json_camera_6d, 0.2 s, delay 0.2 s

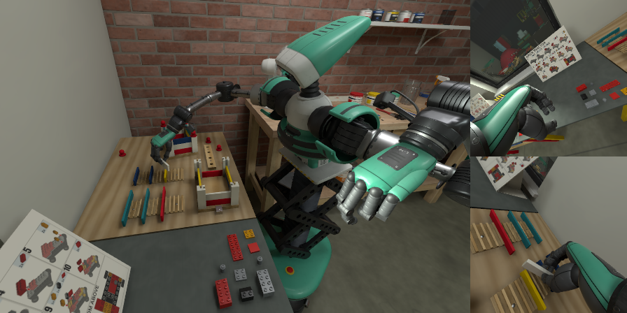R -319 16 960, -14 87 46, -74 22 -64, 3, tips 15 38 124, 24 55 126, 7 56 125, -10 40 58, -21 40 52. L 215 98 388, -4 85 52, 93 -16 33, 16, tips 15 -31 124, 24 -62 125, 6 -62 125, -10 -40 66, -22 -39 60. Base. Camera 1385, 3 -86 -52
{"right": {"position": [-0.319, 0.016, 0.960], "rotation": [0.659, 0.432, -0.616, -0.739, 0.219, -0.637], "gripper": 0.003, "thumb": [0.015, 0.038, 0.124], "index": [0.024, 0.055, 0.126], "middle": [0.007, 0.056, 0.125], "ring": [-0.010, 0.040, 0.058], "little": [-0.021, 0.040, 0.052]}, "left": {"position": [0.215, 0.098, 0.388], "rotation": [-0.369, -0.493, 0.788, 0.929, -0.162, 0.334], "gripper": 0.016, "thumb": [0.015, -0.031, 0.124], "index": [0.024, -0.062, 0.125], "middle": [0.006, -0.062, 0.125], "ring": [-0.010, -0.040, 0.066], "little": [-0.022, -0.039, 0.060]}, "base": [0.000, 0.000, 0.000]}

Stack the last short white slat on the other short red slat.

{"right": {"position": [-0.286, -0.009, 0.933], "rotation": [0.937, 0.226, -0.267, -0.339, 0.403, -0.850], "gripper": 0.000, "thumb": [0.017, 0.055, 0.118], "index": [0.022, 0.046, 0.122], "middle": [0.006, 0.049, 0.122], "ring": [-0.010, 0.041, 0.057], "little": [-0.022, 0.042, 0.051]}, "left": {"position": [0.215, 0.098, 0.388], "rotation": [-0.370, -0.493, 0.788, 0.928, -0.161, 0.335], "gripper": 0.016, "thumb": [0.015, -0.031, 0.124], "index": [0.024, -0.061, 0.125], "middle": [0.006, -0.062, 0.125], "ring": [-0.010, -0.040, 0.066], "little": [-0.021, -0.039, 0.059]}, "base": [0.000, 0.000, 0.000]}
